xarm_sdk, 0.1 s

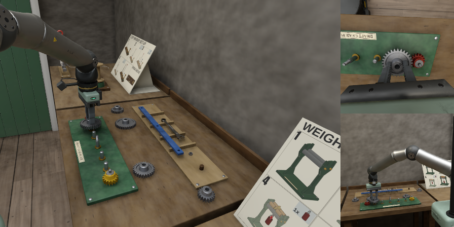R 372 577 63, 0 0 -100, -13 99 0, 27. Base. Camera 267 -260 496, 43 79 -44, 89 -44 7
arm.set_servo_cartesian([372.4, 577.4, 62.9, -179.9, -0.3, -172.3])
arm.set_gripper_position(210)
base.move(0.0, 0.0, 0.0)

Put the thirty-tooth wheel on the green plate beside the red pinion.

arm.set_servo_cartesian([372.4, 577.3, 55.9, -180.0, -0.2, -172.4])
arm.set_gripper_position(8)
base.move(0.1, -0.3, 0.0)
